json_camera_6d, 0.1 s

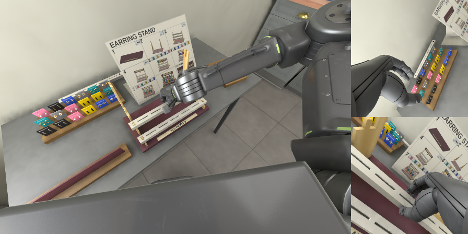R -30 -50 523, -1 51 86, -60 -69 40, 21, tips 13 22 104, 20 56 105, 5 56 105, -8 33 49, -17 32 45. L -439 -50 266, 0 51 86, 14 85 -51, 36, tips 13 -15 104, 20 -63 105, 5 -64 105, -9 -34 55, -18 -33 50. Base. Camera 1299, 0 -51 -86
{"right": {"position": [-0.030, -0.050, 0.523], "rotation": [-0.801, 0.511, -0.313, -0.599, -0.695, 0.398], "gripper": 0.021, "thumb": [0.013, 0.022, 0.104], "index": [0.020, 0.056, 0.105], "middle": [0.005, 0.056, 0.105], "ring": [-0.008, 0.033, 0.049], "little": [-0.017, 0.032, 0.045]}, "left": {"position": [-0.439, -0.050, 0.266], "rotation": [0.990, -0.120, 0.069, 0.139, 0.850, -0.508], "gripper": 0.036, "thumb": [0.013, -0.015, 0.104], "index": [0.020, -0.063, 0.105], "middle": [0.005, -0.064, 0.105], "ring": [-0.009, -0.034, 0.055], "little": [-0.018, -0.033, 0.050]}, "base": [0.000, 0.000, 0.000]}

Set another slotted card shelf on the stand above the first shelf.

{"right": {"position": [-0.029, -0.044, 0.532], "rotation": [-0.801, 0.511, -0.313, -0.599, -0.694, 0.399], "gripper": 0.006, "thumb": [0.016, 0.053, 0.091], "index": [0.018, 0.041, 0.100], "middle": [0.004, 0.040, 0.098], "ring": [-0.008, 0.033, 0.049], "little": [-0.017, 0.032, 0.045]}, "left": {"position": [-0.439, -0.050, 0.267], "rotation": [0.990, -0.120, 0.069, 0.139, 0.850, -0.509], "gripper": 0.036, "thumb": [0.013, -0.015, 0.104], "index": [0.021, -0.064, 0.105], "middle": [0.005, -0.064, 0.105], "ring": [-0.008, -0.034, 0.055], "little": [-0.018, -0.033, 0.049]}, "base": [0.000, 0.000, 0.000]}
